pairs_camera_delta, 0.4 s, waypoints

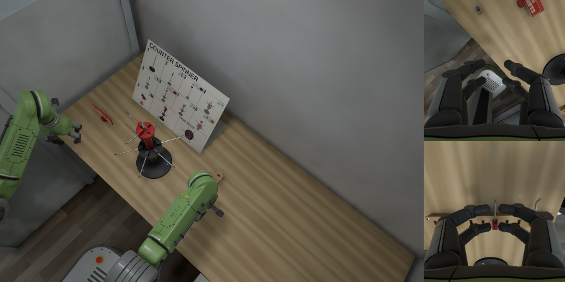R -36 252 1056, -3 46 89, -64 67 -37, 12, tips 18 -14 131, 18 14 130, -18 14 130, -18 -14 130. L -522 -15 1012, -9 34 93, 99 -7 13, 31, tips 18 24 147, 18 -23 147, -18 -24 147, -18 24 147. Base. Camera 1938, 8 -42 -90

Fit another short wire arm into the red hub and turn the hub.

R: position x=-4 y=+14 z=+28 rotation rx=+1.0 ry=-0.1 rz=+2.4 index index_x=+0 index_y=-1 index_z=+0 middle middle_x=+0 middle_y=+0 middle_z=+0 ring ring_x=+0 ring_y=+0 ring_z=+0 | L: rotation rx=+0.1 ry=+0.0 rz=+0.0 grip=+1 thumb thumb_x=+0 thumb_y=-1 thumb_z=+0 index index_x=+0 index_y=+0 index_z=-1 middle middle_x=+0 middle_y=+1 middle_z=+0 ring ring_x=+0 ring_y=+0 ring_z=+0 | base forward=+0 left=+0 turn_left=+0.0
